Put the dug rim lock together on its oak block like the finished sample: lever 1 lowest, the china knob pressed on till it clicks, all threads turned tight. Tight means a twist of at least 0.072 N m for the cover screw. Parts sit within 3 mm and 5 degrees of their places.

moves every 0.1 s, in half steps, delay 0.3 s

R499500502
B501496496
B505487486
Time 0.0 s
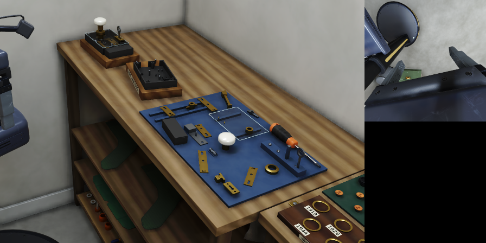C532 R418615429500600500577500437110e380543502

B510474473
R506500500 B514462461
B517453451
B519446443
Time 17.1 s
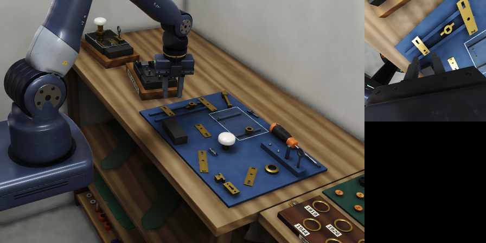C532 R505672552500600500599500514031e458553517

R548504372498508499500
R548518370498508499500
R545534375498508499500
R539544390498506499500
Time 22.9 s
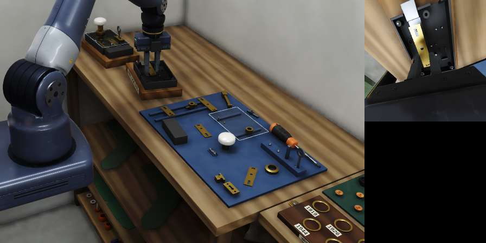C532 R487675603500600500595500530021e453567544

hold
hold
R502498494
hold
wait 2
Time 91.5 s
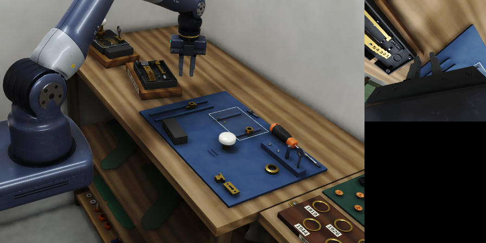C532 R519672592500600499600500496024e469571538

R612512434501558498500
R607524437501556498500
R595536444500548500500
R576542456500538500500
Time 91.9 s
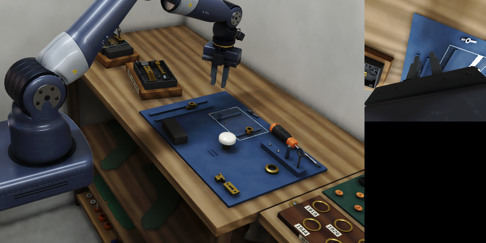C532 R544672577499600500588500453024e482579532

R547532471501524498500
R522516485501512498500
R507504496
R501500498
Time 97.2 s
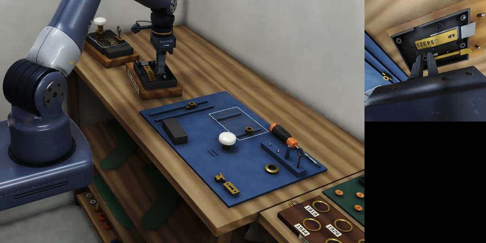C532 R494674603500600499469500595013e457569544

hold
R499500496
hold
hold
hold
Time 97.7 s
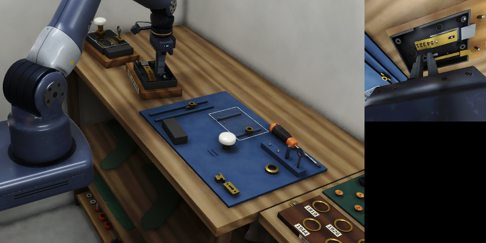C532 R494675603500600500469500595013e457569544

hold
hold
R501498496
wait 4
R501502498
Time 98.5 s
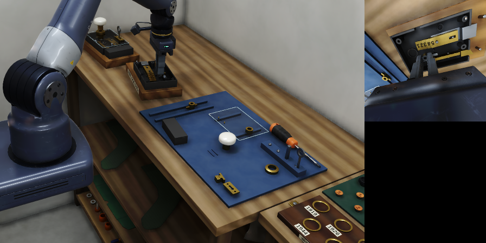C532 R494675603500600500469500595013e457569544

R501504498
R501504498
R499502498
R499504498
R499504498
R499504498
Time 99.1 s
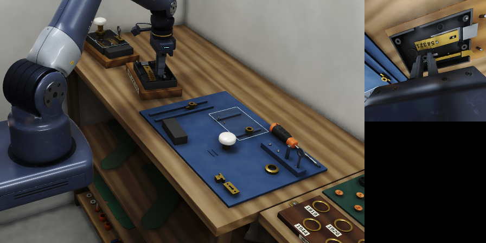C532 R494676603500600500469500595013e457569544

R499504498
R499504498
R499504498
R499506498
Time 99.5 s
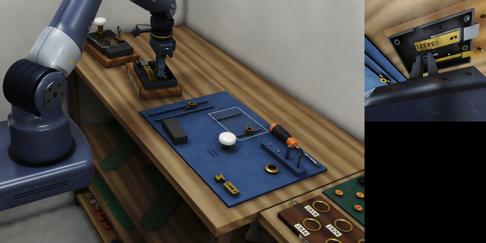C532 R494677603500600500469500595013e457570545

R499508498
hold
R499502498
hold
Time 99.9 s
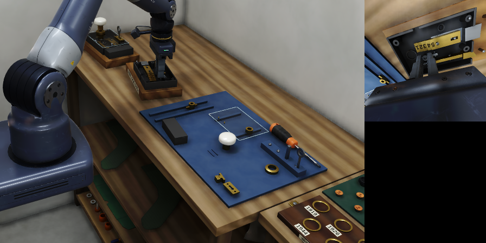C532 R494679603500600500469500595013e458570545

hold
hold
R499498496500500500510
R499498496500500500506
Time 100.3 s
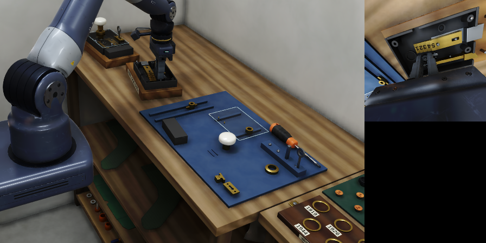C532 R494680603500600500469500595013e458571546

hold
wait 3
R501488498
R501476498
R506464491500506500500
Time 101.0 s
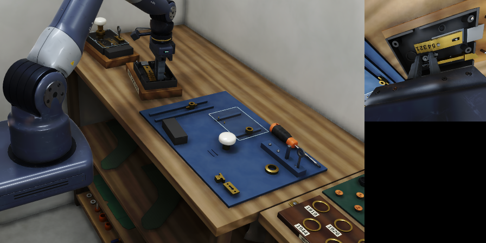C532 R494680603500600499469500595019e458571545

R514460479500518500511
R529472460500540500500
R542488441500560500500
R557498424500576500500
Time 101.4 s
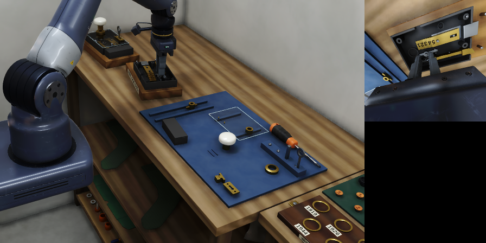C532 R495674602500600500472500596019e457569544

R563500415500586500500
R566508412500588500500
R564518413498588499500
R555532425498576499500
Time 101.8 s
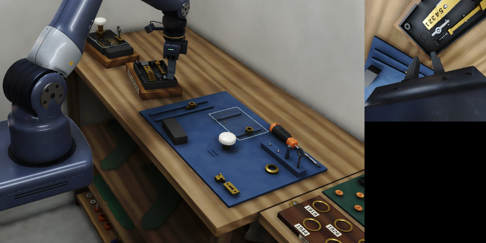C532 R505672588500600500521500598030e460565536

R542538441500560500500
R527530461500538500500
R513516481499518498500
R503506495499506498500
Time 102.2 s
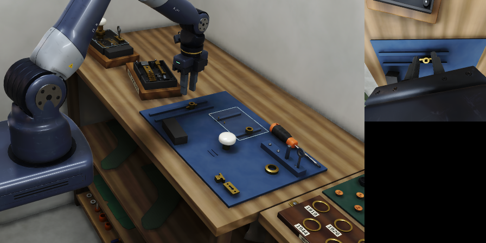C532 R518677571499600500573501568030e468564529

R499500498
hold
hold
R499500498
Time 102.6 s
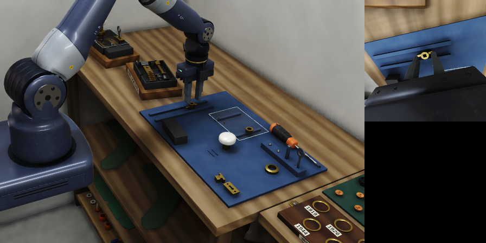C532 R520681567500600499582501557030e471566528

R497502497
hold
R499498498
R499498498502500501500
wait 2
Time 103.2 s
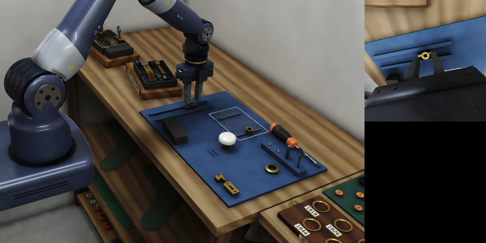C532 R520681567500600499582501558030e471566528

R500506500
R500514500
R500516500
R501510498
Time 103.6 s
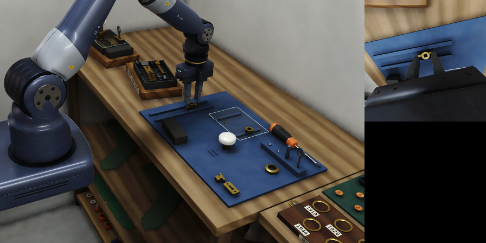C532 R520681567500600500582500557030e471566528

R499506498
R499504498
hold
hold
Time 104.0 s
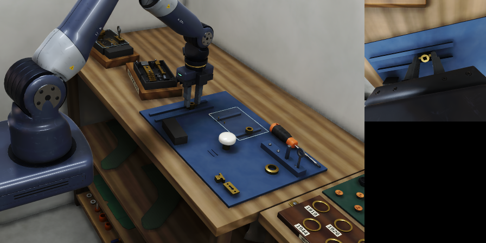C532 R520684567500600500582500558030e472568529

R499498498500500500470
hold
hold
hold
hold
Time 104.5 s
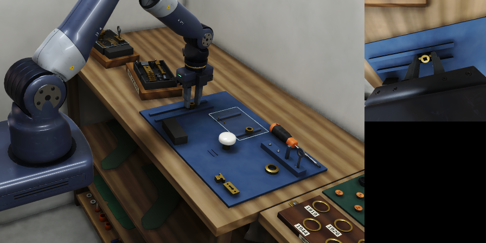C532 R520685567500600500582500558029e473568529

hold
R500492500
R498480499
R492456506500502500500
R482438514500506500500
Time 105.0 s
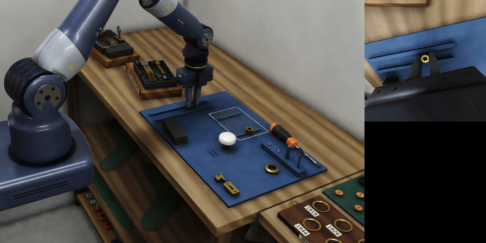C532 R520685567500600500582501558019e473568529

R464438534500512500500
R445454554500516500500
R426472572500522500500
R418490578500526500500
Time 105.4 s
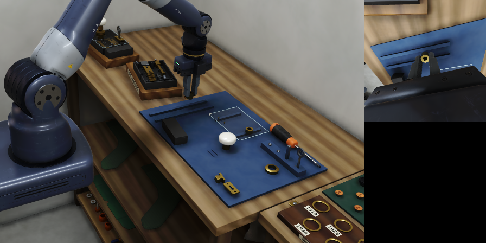C532 R518675570500600500584500555019e469564527

R423500575502524501500
R435508560501520502500
R456518540501514502500
R476526523500508500500
